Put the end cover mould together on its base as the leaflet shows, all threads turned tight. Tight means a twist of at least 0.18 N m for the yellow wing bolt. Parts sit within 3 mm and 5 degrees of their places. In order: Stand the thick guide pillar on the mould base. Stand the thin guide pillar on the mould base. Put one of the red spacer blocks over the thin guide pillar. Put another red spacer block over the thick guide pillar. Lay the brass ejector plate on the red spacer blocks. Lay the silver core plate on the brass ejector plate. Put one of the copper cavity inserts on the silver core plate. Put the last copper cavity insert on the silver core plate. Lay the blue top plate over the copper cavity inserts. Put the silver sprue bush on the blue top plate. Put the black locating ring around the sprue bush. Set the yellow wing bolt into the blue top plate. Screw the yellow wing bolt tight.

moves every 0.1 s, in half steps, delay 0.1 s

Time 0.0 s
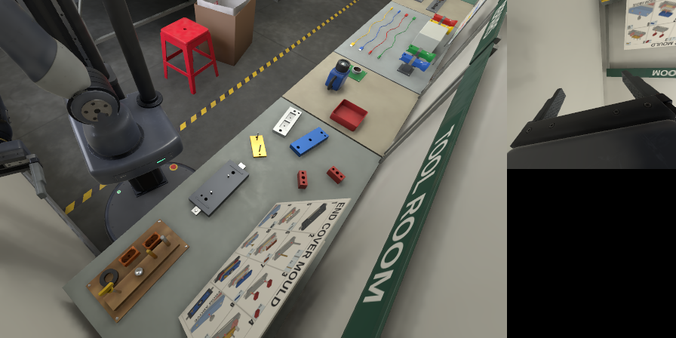C558 R396609288553507415583519553110e386525353

hold
B498504505
B492513516
B483526531
B475537546
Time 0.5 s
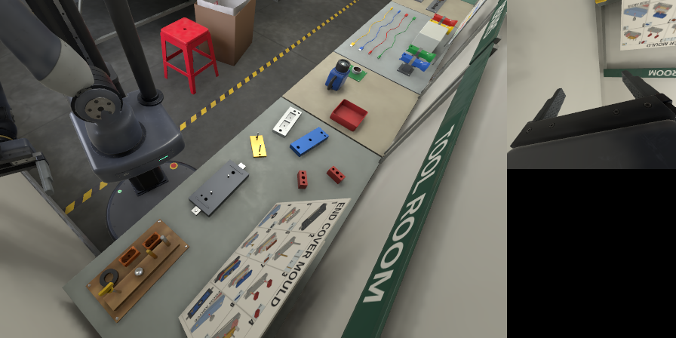C558 R400609291555507417581519556110e388525355

B471544555
B469546559
B468547559
B471542554
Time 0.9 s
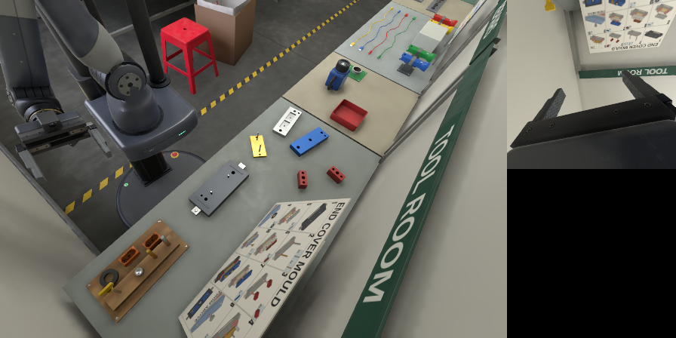C558 R426609318570507429569519570110e402525379

B477534544
B485524531
B493512514
hold
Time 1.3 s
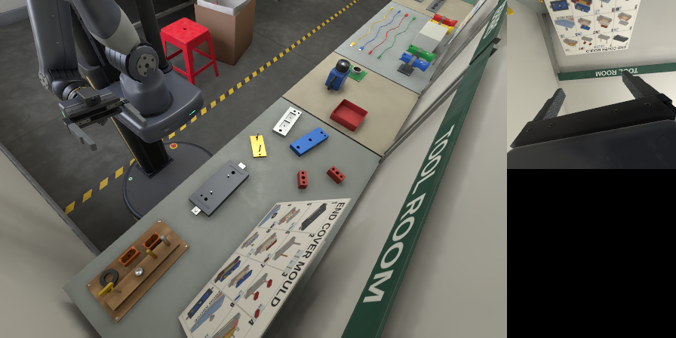C558 R436609334576506436562519576110e407525391

hold
hold
hold
hold
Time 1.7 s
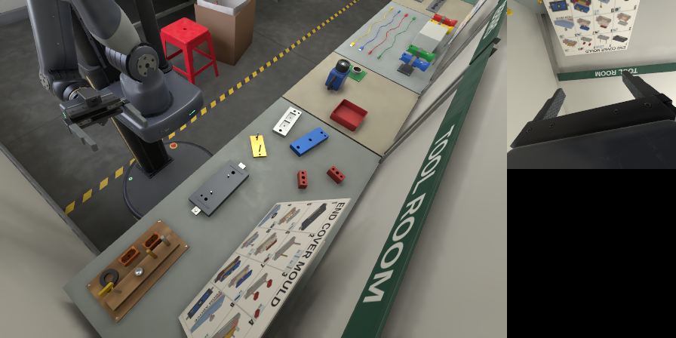C558 R436609333576507436562519576110e407525392

R500504500e500506500
R500516500e500516500
R500528500e500528500
R500538500e499538498
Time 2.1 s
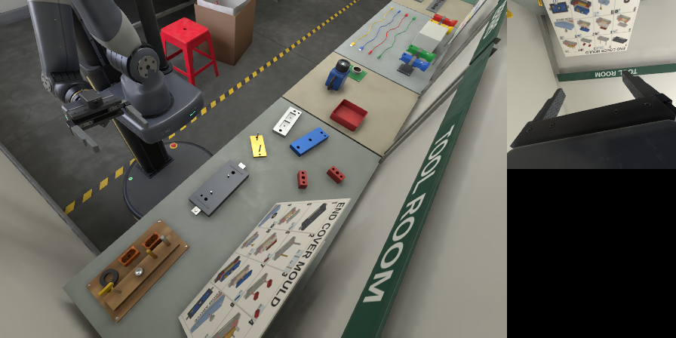C558 R436611333576506436562519576110e407526392

R500548500e492544491
R502552499e490548487
R502546499e497544495
R500542500e499542498
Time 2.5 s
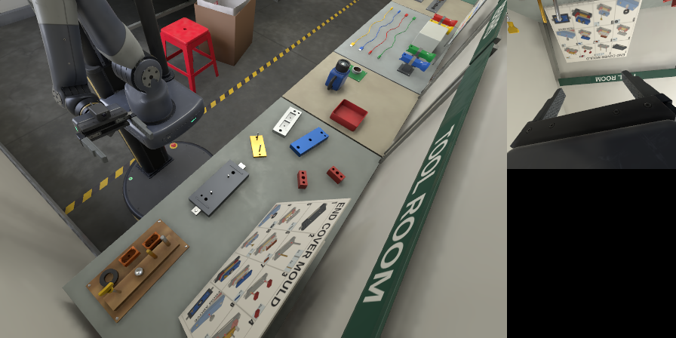C558 R436622333576506436562519576110e405536390

R500540500e502540503
R500542500e500542500
R500542500e500542500
R500542500e501542502
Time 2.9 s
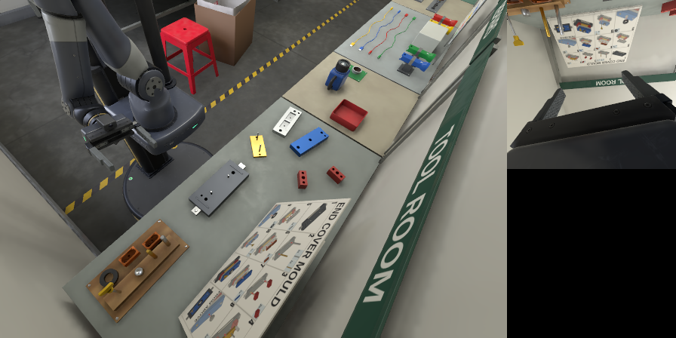C558 R436631333576506436562519576110e405545389

R500538500e503540505
R500540500e501540502
R500540500e500540500
R500540500e501540502
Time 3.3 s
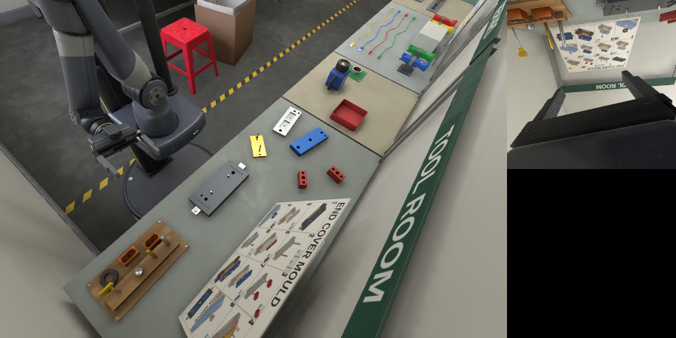C558 R436641333576506436562519576110e405556389

R502540499e501540502
R502534499e507538508
R500524500e514532520
R500510500e511516515
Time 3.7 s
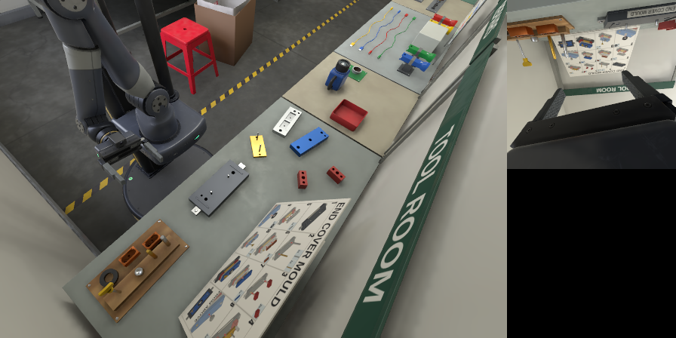C558 R436648333576506436562519576110e405563390

hold
R500502500
hold
hold
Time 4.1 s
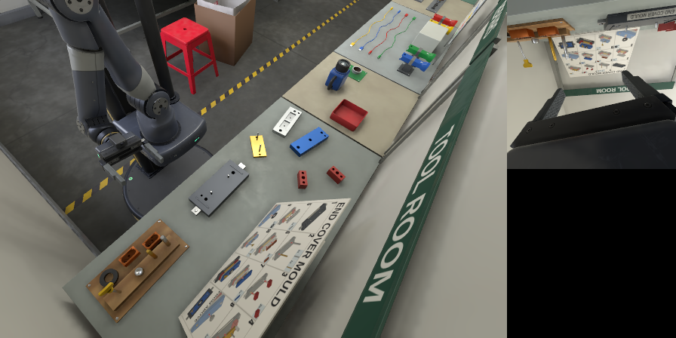C558 R436649333576506436562519576110e407565392

R506502494505490509500
R511506491513478518481
R518510487516468528500
R520512486517460534467
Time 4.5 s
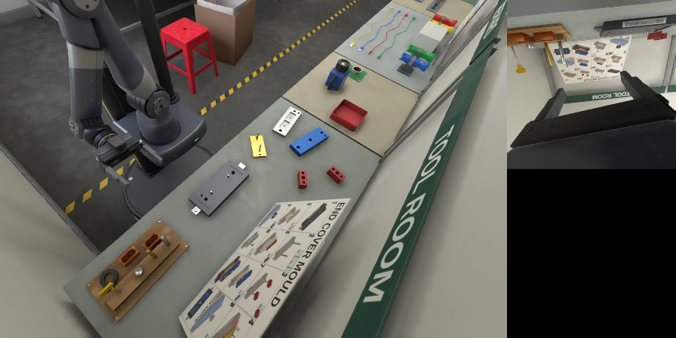C558 R438650332582517445552519583101e409564394

R522512485516454539500
R519512485513454543466
R516510484510454545500
R516510484507454544465
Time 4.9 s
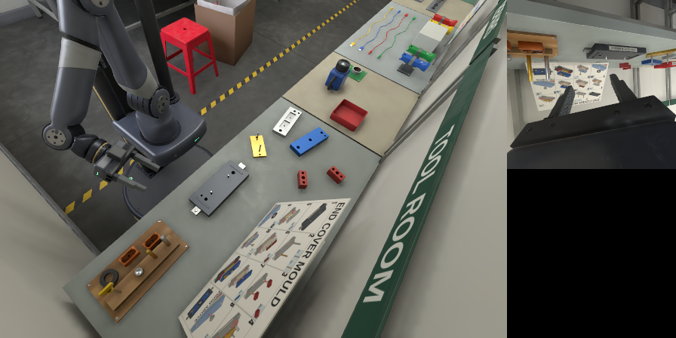C558 R442652329585548478515519597065e414563396

R513510483502454543500
R512510481497454543500
R511510480493454543500
R510508478488454544500
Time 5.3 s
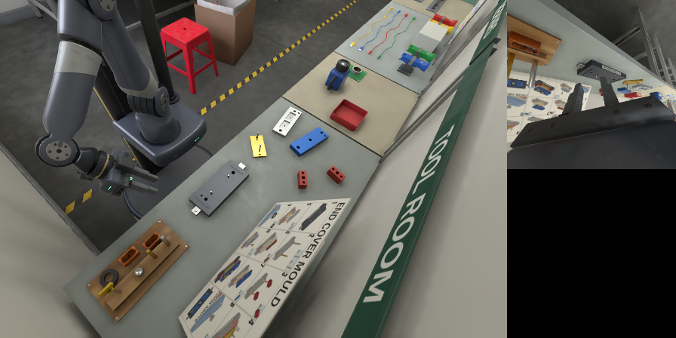C558 R445654325567574505474517595034e417564391

R509506476485454541500
R508506474482454541500
R509506472476454539500
R510504469473452537500
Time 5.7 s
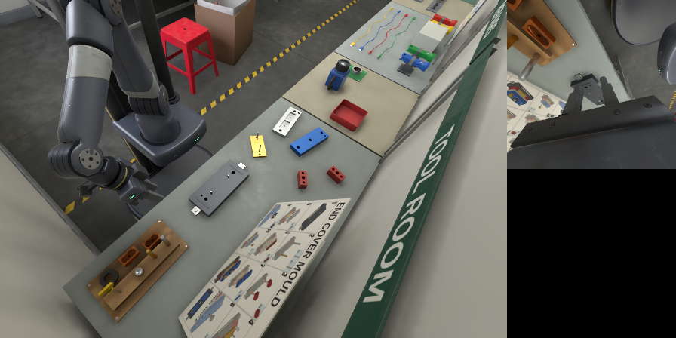C558 R447656318533594513435513574034e423565387

R510504469471454533500
R511502466467454531500
R512500465463454528500
R512500465463454524500
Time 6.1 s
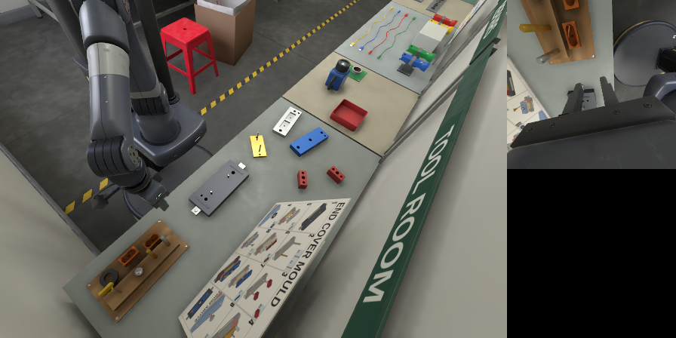C558 R449657312510599499413509549034e426565388

R516500463459452521500
R517498462459454517500
R518498464459456512500
R519496466458456508500
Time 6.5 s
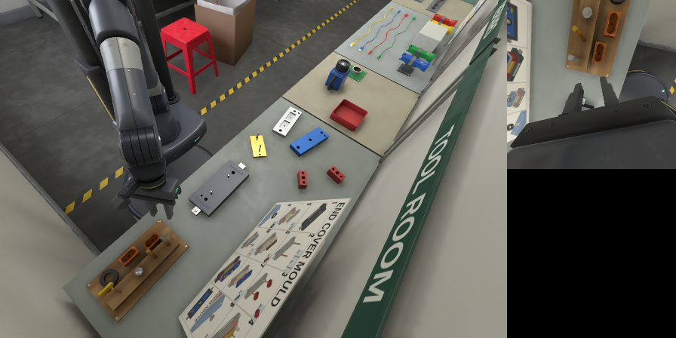C558 R453657304500596471401504513034e427564392

R516496472464464505500
R515496478471470503500
R512498484479478500500
R507498489486488499500
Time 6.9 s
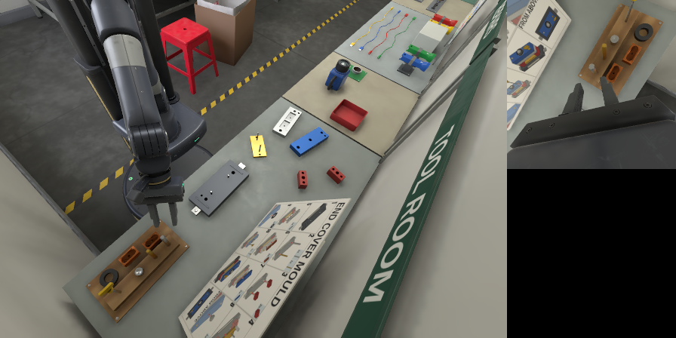C558 R457656298507586449401500486034e427563396

R504498495493494500500
hold
hold
R499500498499500498500
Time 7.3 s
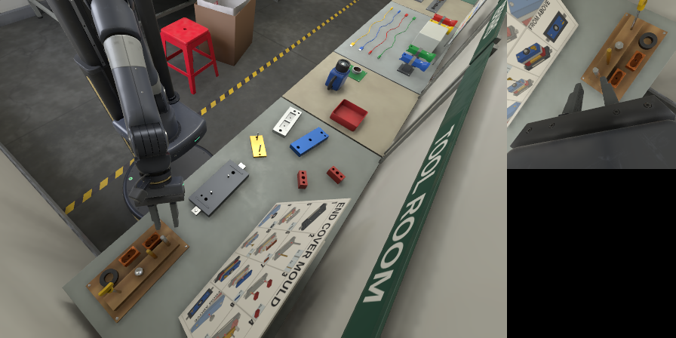C558 R458656297510583445402500482034e426563396

hold
R498500501500500500500
hold
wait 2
R489512493
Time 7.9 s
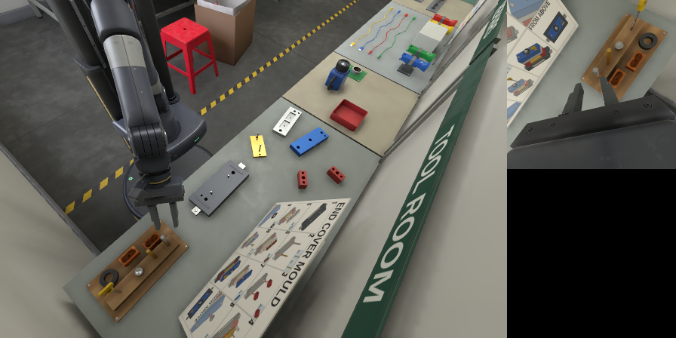C558 R457656297510583445402500482034e426563396

R481524483
R487532477
R496536477
R501538474
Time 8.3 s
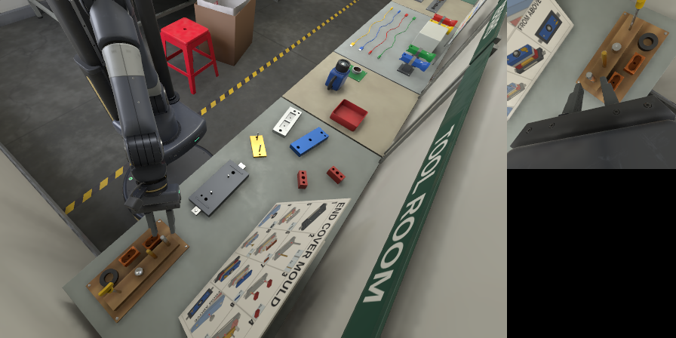C558 R455661293510583445402500482034e427564392

R502536476
R503528482
R502520487
R500510493
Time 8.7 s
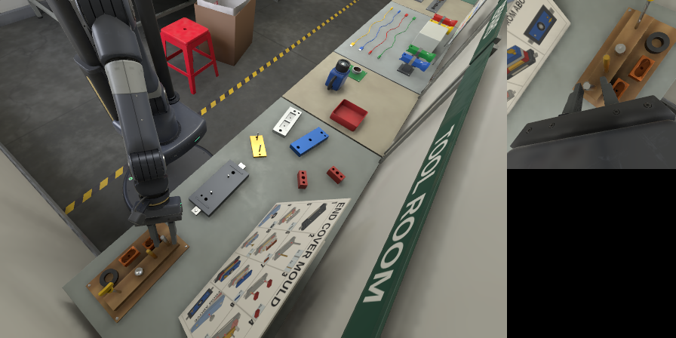C558 R456669288510583445402500482034e430566384

R501504497
R500500500
hold
R498498501500500500466
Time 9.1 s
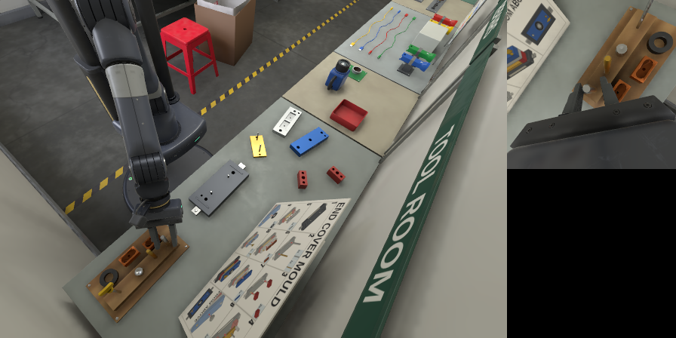C558 R456670288510583445402500482034e430567382

hold
R500500500
hold
hold
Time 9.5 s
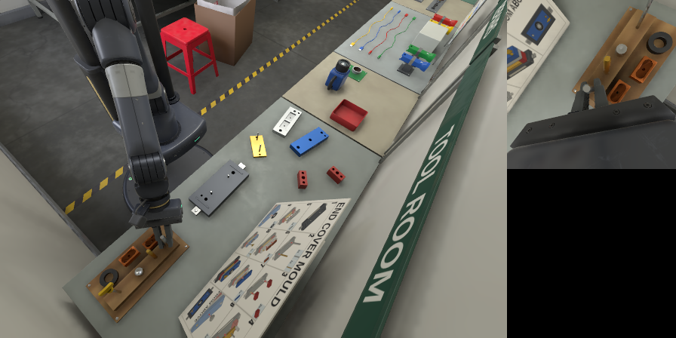C558 R456670288510583445402500482012e430567382

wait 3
R500482500
R502462503
R508450514500496500500
R520452530500490500500
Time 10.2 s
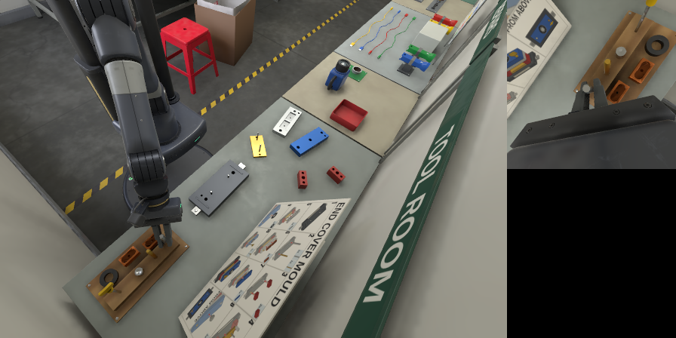C558 R456666288510583445402500482011e429566384

R541460559500480500500
R562472587500472500500
R572484601500466500500
R575492607502464499500
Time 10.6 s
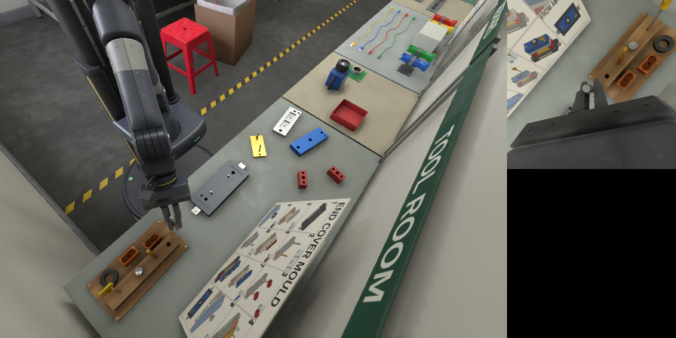C558 R466657303519583447406499466011e426563400

R576498608502462499500
R579500609502462499500
R578500607502462499500
R576500608502464499500
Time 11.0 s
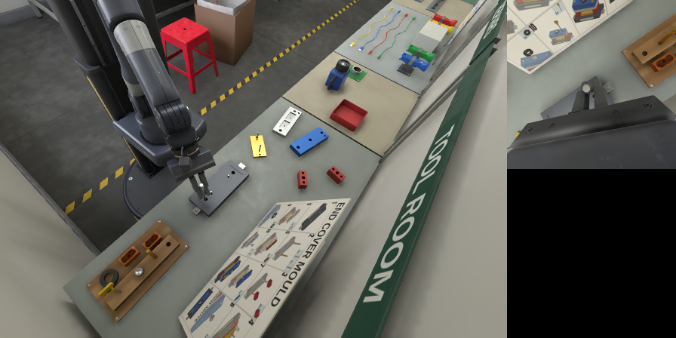C558 R481656323531583453417500444011e423562408

R570504601502466499500
R559506586502470499500
R544512565502478499500
R530518545499484498500
